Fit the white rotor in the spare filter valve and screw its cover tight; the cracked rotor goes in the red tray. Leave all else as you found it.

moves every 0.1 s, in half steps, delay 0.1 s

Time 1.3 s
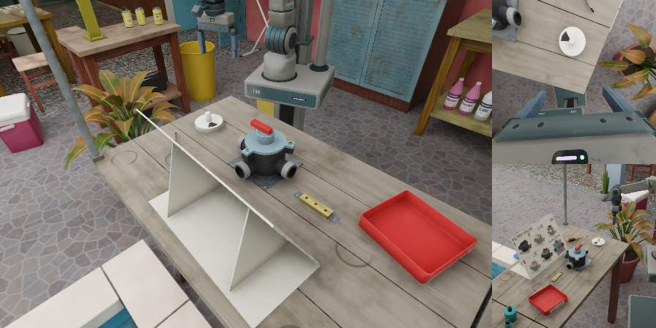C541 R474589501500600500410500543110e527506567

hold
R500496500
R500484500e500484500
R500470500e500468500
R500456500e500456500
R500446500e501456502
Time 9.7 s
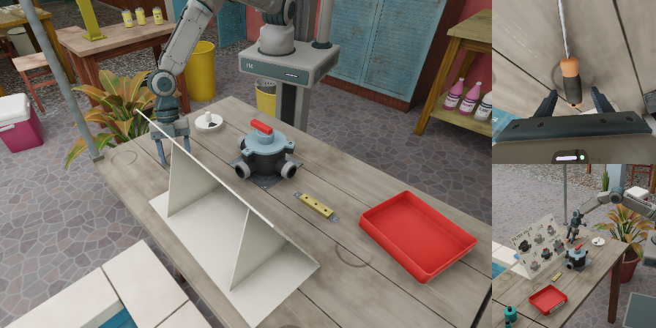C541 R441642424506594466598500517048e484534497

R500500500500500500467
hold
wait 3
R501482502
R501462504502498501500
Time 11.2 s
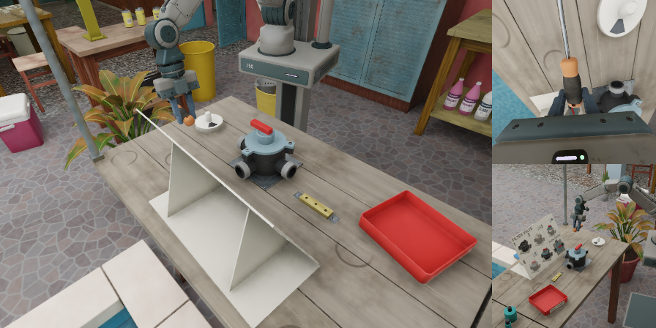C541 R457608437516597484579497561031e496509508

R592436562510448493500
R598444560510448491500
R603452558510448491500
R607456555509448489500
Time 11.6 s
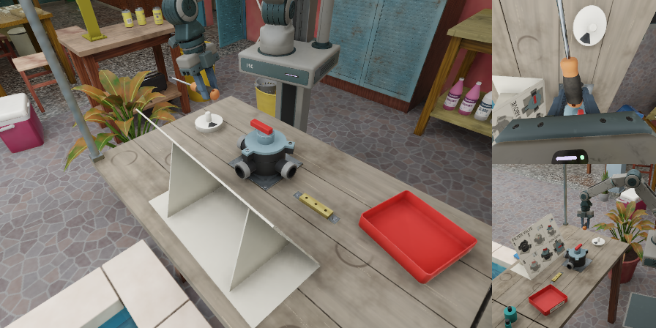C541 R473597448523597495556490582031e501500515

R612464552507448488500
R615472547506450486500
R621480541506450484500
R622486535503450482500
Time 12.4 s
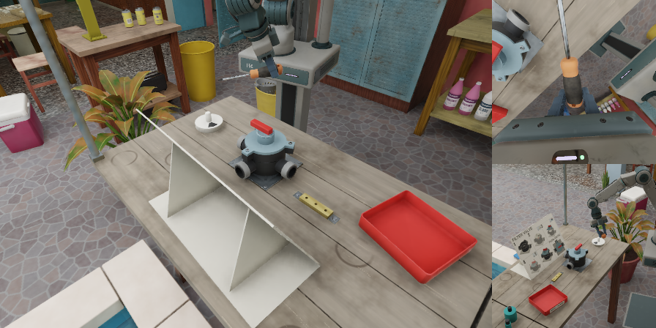C541 R524591463538589524482481597031e515491522

R613538504499456473500e501528458
R606550500499456473500
R593564497496458472500
R578574497496460472500
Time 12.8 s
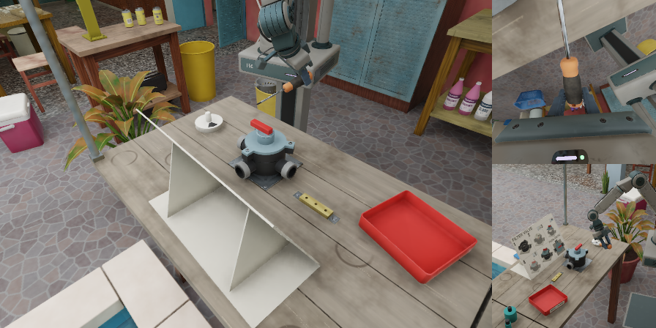C541 R546601464545581537449489585031e515499512

R557576497495466474500
R538566496496474478500
R518540499497486488500
R504514501499494496500
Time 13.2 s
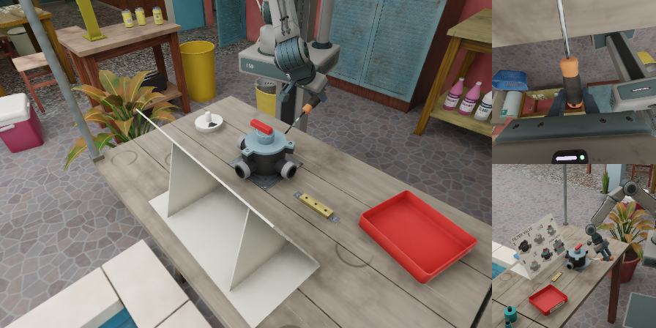C541 R555614463549575544433500574031e514510501

hold
hold
R492498492500502500504
R483498484
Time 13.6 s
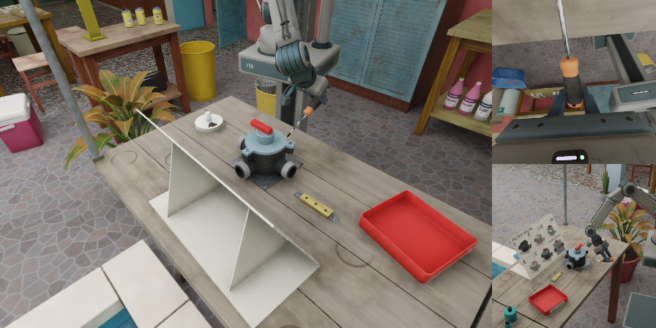C541 R555614463549575545432500574031e514510500

R475496478499500502500
R472490475495500505500
R472478475490500509500
R472464473487500512500
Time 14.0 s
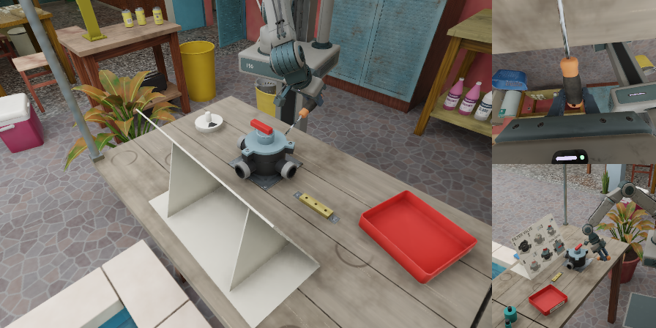C541 R550612458546578542433500574032e513510501

R469454471484500517500
R464450466481500522500
R461450465479500522500
R461452465479498522500
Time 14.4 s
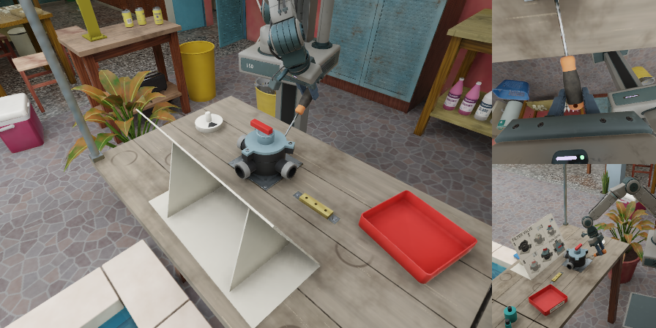C541 R544604453538586534433500574031e515505505

R454456463480502524500
R451460460480502526500
R451466458478502527500
R452470455478500525500
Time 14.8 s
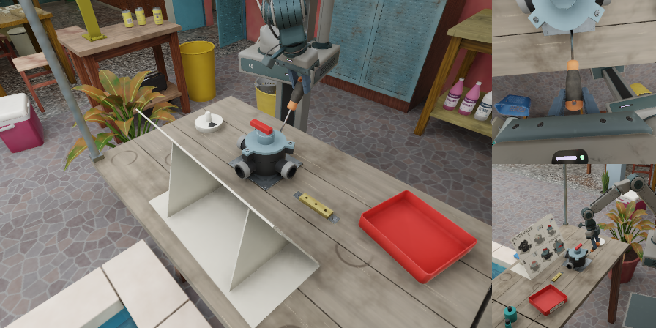C541 R534594444521596520433499574031e519498511

R452474453477500523500
R452480453479498520500
R455486458480498518500
R463492465483500515500
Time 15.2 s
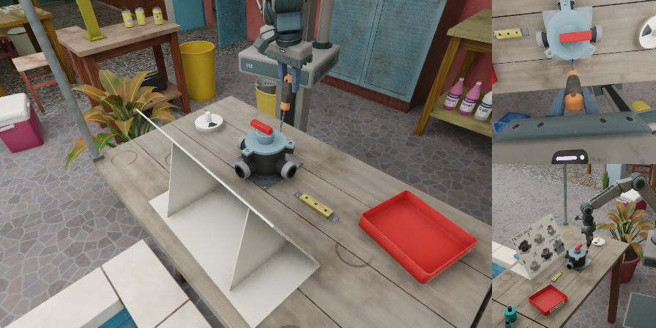C541 R526590436508599508433500574031e521497512

R474494474487500512504
R483496482490500509500
R491498490493500506500
hold
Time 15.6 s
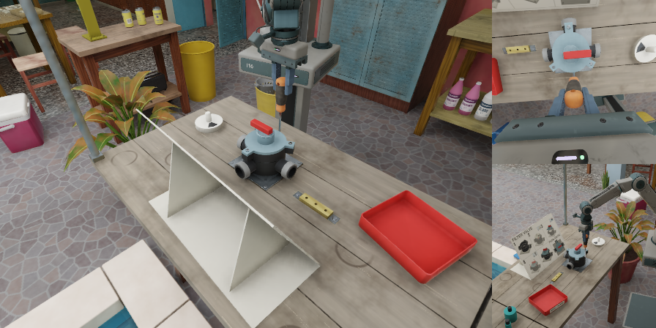C541 R521590431501600501433500574030e522497512

R495498495
hold
hold
hold
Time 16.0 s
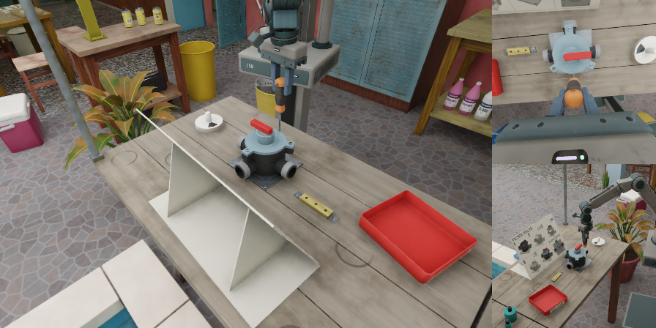C541 R520590431501600501433500574030e522498512

R503490503497502503490
R508482508497506503500
R511468511497520503500
R511460509500540500500
R506452500501564498500
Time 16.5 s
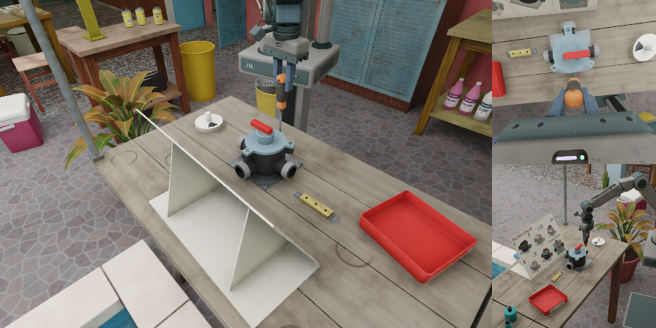C541 R522585432499600499440500580030e524494516

R505452488501584498500
R507458471500596500500
R510470456500600500500
R511484441500600500500
